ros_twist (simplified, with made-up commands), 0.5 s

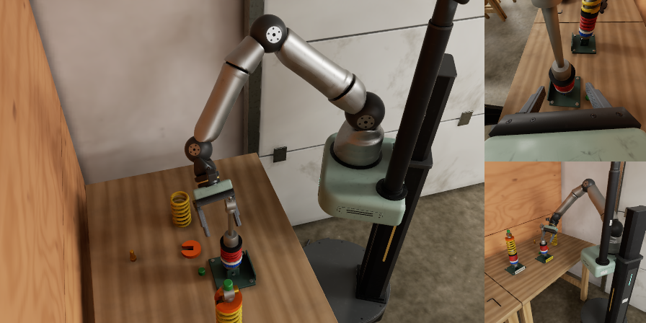R 386 384 154, -42 58 -70, 80 59 0, 80. Base. Camera 157 1212 1168, 15 -73 -67, -98 -21 0

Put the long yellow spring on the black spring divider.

twist: {linear: {x: 0.183, y: -0.140, z: -0.003}, angular: {x: -0.02, y: -0.01, z: -0.42}}
gripper: {position: 0.080}
cmd_vel: {linear: {x: 0.000, y: 0.000}, angular: {z: 0.000}}
